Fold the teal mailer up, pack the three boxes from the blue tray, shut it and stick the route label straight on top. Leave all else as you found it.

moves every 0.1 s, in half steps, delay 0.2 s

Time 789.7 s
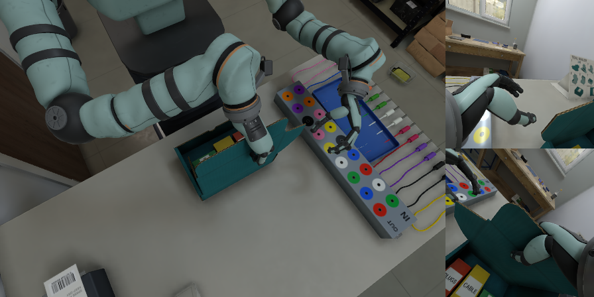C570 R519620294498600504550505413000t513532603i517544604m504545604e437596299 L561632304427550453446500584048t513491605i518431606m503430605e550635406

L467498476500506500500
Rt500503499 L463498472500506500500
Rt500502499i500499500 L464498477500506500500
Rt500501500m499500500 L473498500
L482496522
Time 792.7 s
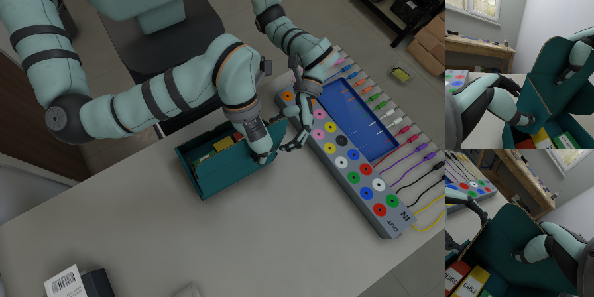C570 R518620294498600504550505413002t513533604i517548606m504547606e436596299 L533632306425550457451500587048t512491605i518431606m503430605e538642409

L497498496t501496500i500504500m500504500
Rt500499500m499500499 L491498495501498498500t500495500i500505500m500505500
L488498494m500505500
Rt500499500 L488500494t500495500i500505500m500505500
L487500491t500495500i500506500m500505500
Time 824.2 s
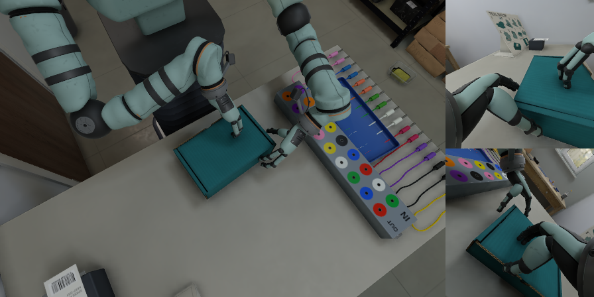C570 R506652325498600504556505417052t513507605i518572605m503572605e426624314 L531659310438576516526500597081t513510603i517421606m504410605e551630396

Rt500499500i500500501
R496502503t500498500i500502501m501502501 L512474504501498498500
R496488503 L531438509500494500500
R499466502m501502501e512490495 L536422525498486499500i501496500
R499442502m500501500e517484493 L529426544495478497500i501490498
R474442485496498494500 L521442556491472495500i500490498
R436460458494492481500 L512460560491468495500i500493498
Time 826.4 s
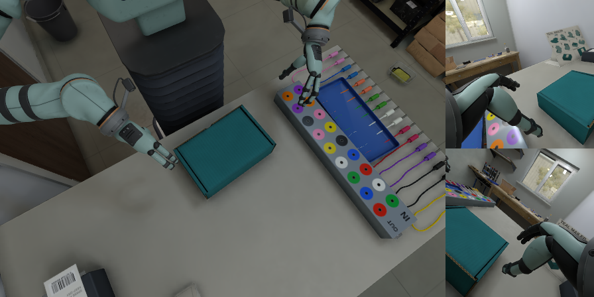C570 R468633296538592493564469430056t513505605i518574606m504574606e361599312 L546633340453581464460517590081t513510603i518411604m504410605e548637442

R501498503
hold
hold
hold
hold
hold
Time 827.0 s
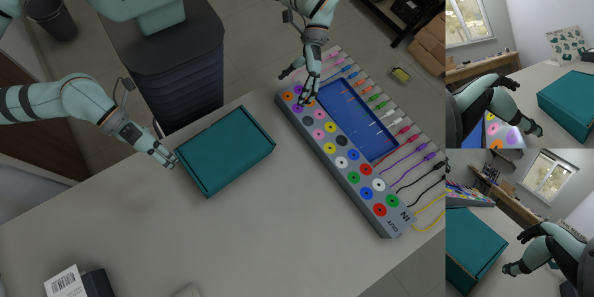C570 R468633297538592494564469429056t513505605i518574606m504574606e361599312 L546634340453581464460517590081t513510603i518411604m504410605e548637442

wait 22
B493496506
B482488518
B470479529
R484494509499500497500 L484490509499500497500 B461472537
R483494506 B457470540
B459471539
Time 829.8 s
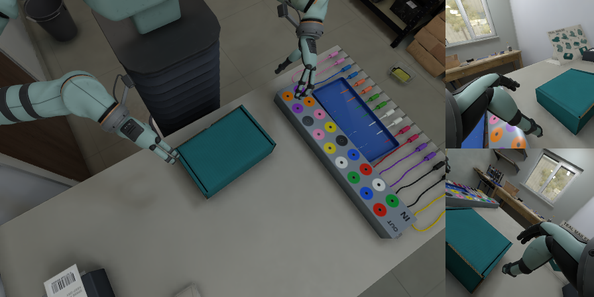C570 R467634301538593496567469433056t513505605i518574606m504574606e358599311 L543635348454580462456517588081t513510603i518411604m504410605e537637451

B466476533
B477484523
B490493511
hold
hold
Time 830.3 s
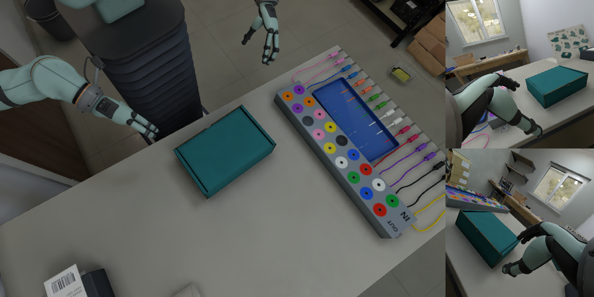C570 R454633314540592500575468442056t513505605i518574606m504574606e349600309 L522633371461581456444518581081t513510603i518411604m504410605e508637471

hold
hold
hold
hold
hold
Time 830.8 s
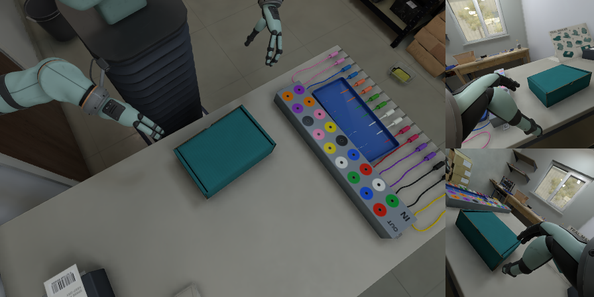C570 R456633313539592501576469442056t513505605i518574606m504574606e349599309 L525634371461581456444517581081t513510603i518411604m504410605e508637471

hold
hold
hold
hold
hold
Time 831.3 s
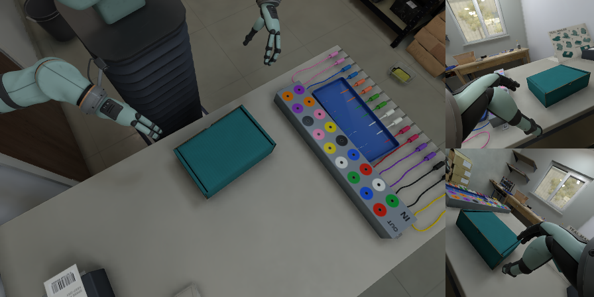C570 R456633313539592501575469442056t513505605i518574606m504574606e349599309 L525634371461581456444517581081t513510603i518411604m504410605e508637471

hold
R472498468491510498500t500505500i500497500m500494500
R445496437482520494500t500510500i500492500m500489500
R434496429478522493500t500511500i500491500m500488500
R434498429478524493500t500511500i500491500m500488500
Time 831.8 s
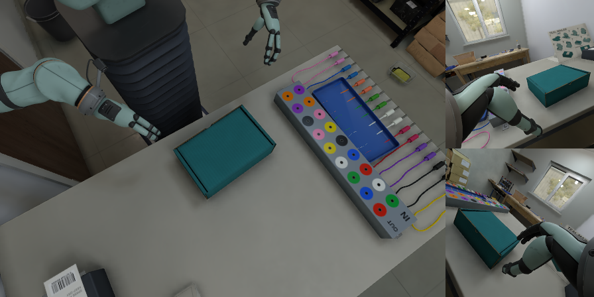C570 R452633308540592495572465440053t513507605i518573606m504572606e342597312 L525634371461581456444517581081t513510603i518411604m504410605e508637471

R437498428478524493500t500509500i500492500m499494500e456482531
R438498427478524493500t500503500i500493500m499495500e460488532
R438496427478524493500i500497500m500499500e463496535
R438498427478524493500t500505499i500494499m500497499
R436498425478524493500t500502500i500498500m500499500
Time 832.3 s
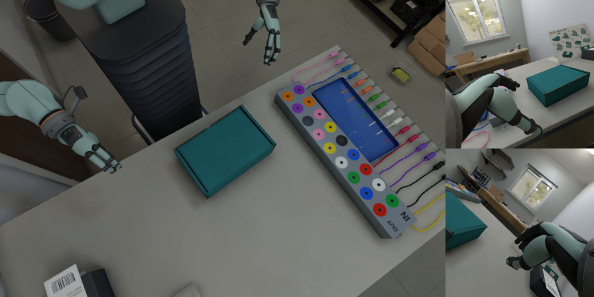C570 R434633287542585468555448435027t513519605i518560606m503559606e329592321 L524634371461581456444517581081t513510603i518411604m504410605e508637471

R436498425478524493500
R438498427478526493500i500501500e485526529
R438498427478526493500
R438498427479524494500
R438498427478524493500e503540522
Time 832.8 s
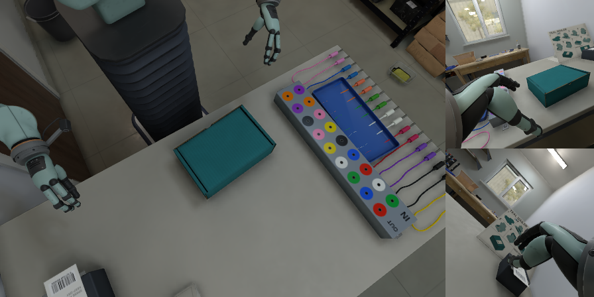C570 R417633265537573443537432437024t513521605i518557606m503557606e324598329 L524634371461581456444517581081t513510603i518411604m504410605e508637471

R442504425476524492500e514550518
R449514425476524492500e526564515
R475540435473518492500e550586511
R502560448472508491500e568590504
R511544473482502494500
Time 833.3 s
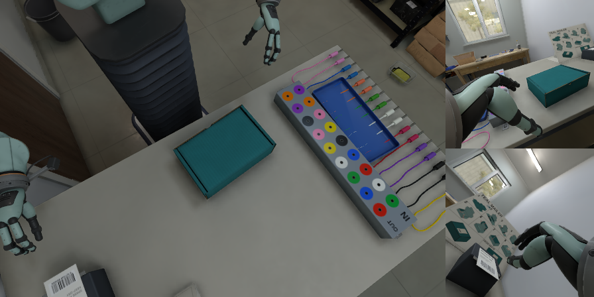C570 R401635244528556422519417447024t513521605i518558606m503557606e330613334 L524634371461581456444517581081t513510603i518411604m504410605e508637471

R508514493
hold
hold
hold
hold
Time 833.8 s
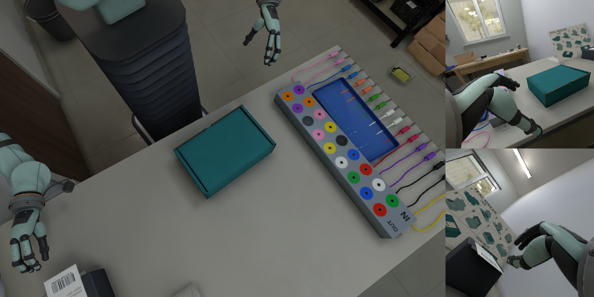C570 R402643238528547416515412456024t513521605i518558606m503557606e336620334 L524634371461581456444517581081t513510603i518411604m504410605e508637471

hold
R502496501
R502496501
hold
hold
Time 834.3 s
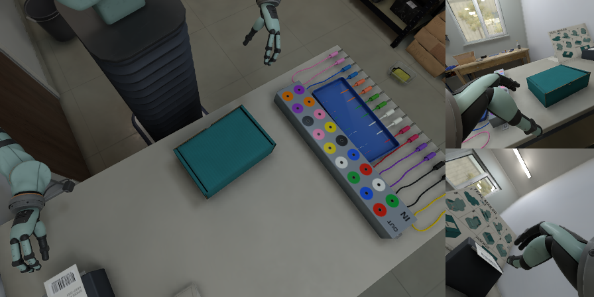C570 R403643238528547416515412455024t513521605i518558606m503557606e336620334 L524634371461581456444517581081t513510603i518411604m504410605e508637471

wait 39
R504520495 Lt500492501i500503501m500504500
R507544491 Lt500486501i500509501m500510500
R509550485500502500500 Lt500484501i500512501m500513500
R514544478 Lt500487500i500511500m500513500
R523524467 Lt500487500i500510499m500513500
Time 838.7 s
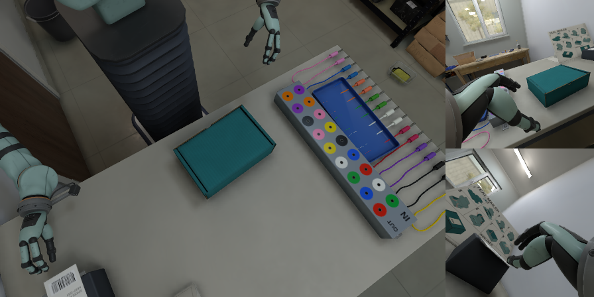C570 R404651235528547416515412456024t513521605i518558606m503557606e342624332 L524634371461581456444517581067t513499604i518420606m504418605e508637471

R525506461 Lt500486500i500510499m500512500
R517498475 Lt500486500i500511500m500512500
Lt500488500i500512500m500512500
Lt500491500i500512500m500512500
R498496503 Lt500498500i500512500m500511500
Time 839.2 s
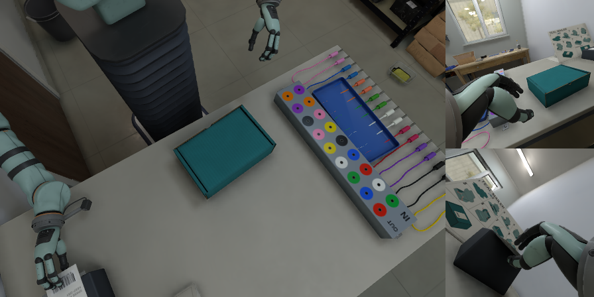C570 R409655228527547416515412455024t513521605i518558606m503557606e350626327 L525634370461581456444517581031t513480604i518436605m504437605e508637471

Lt500498500i500505500m500505500
Lt500498500i500505500m500504500
Rt500506500i500494500m500494500 Lt500494498i500503499m500501499
Lt500499500i500502500m500501500
Rt500506500i500494500m500494500 Lt500496499i500503499m500501500
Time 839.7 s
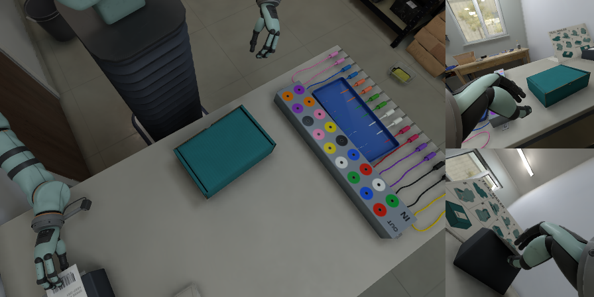C570 R409655228527547416515412455023t513522605i518557606m503556606e350626327 L524634371461581456444517581015t513475604i518447605m504447605e508637471

Rt500506500i500494500m500494500 Lt501489497i500508498m500504499
Rt500505500i500494500m500494500 Lt500499500i500501500m499500500
Rt500505500i500494500m500494500 Lt500494498i500504499m500502499
Rt500506499i500493499m500494499 Lt499507502i500495502m500498501
Rt500506499i500494499m500495499 Li500496501
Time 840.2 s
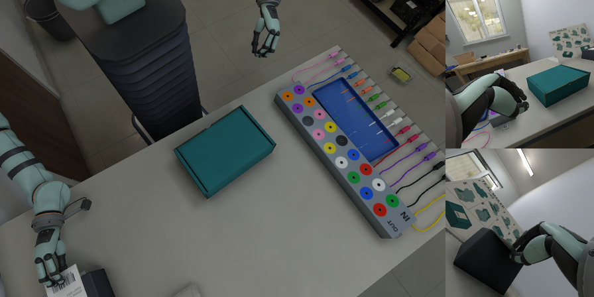C570 R409655228527547416515412455004t513530605i518548606m503547606e350626327 L524634371461581456444517581006t513468603i518451604m503449604e508637471

Rt500504499i500497499m500498499
Rt501508497i499495498m501496498
Rt501514494i499490495m501494496
Rt502518492i498487494m501492496
hold
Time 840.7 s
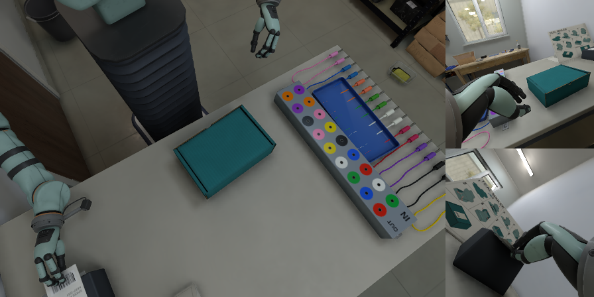C570 R409654228527547416515412456000t513534604i518545605m504546606e350625327 L524634371461581456444517581014t512474604i518447605m504447605e508637471

Rt502515494m500491496
hold
hold
hold
R483486522
R469472544
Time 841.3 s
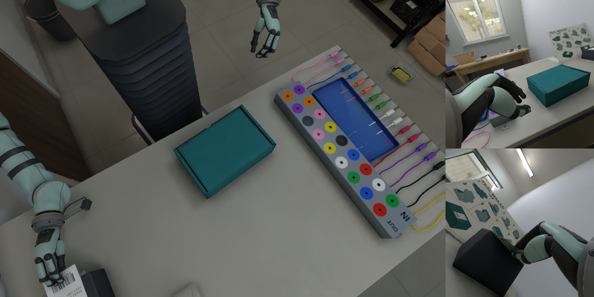C570 R409654228528547416515412456000t512535604i514544605m503546606e350625327 L525634371461581456444517581014t512474604i518447605m504447605e508637471

R467456553t502516493m501494497
R472446546e446476527
R477444540
R480444535
R481444534
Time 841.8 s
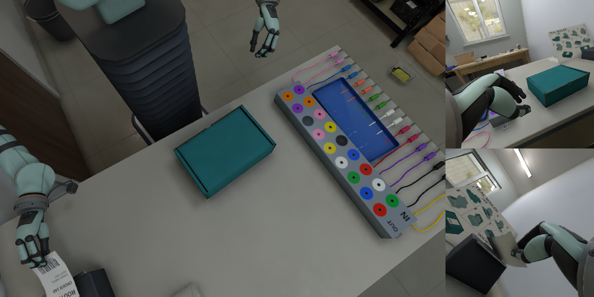C570 R401643240527547416515412455000t513536604i514544605m503542605e336621335 L524633371461581456444517581014t512474604i518447605m504447605e508637471

R481442531500500500500
R489432514513500503500m500497499e461442492
R505424504527498508500e464410462
R533434516527496511500e480414454
R558452532523496510500e499438456
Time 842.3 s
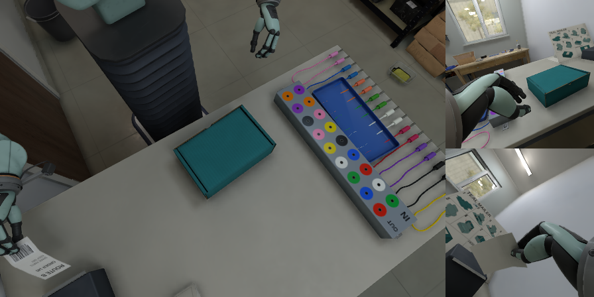C570 R398626245526556422518417446000t513536604i514544605m503542605e324606335 L524634371461581456444517581014t512474604i518447605m504447605e508637471

R573474546516494505500e515476464
R580490557510494503500e526512472
R582494558506492502500e536532477
R582494558506492502500e543540477
R582494558506492502500e551544476
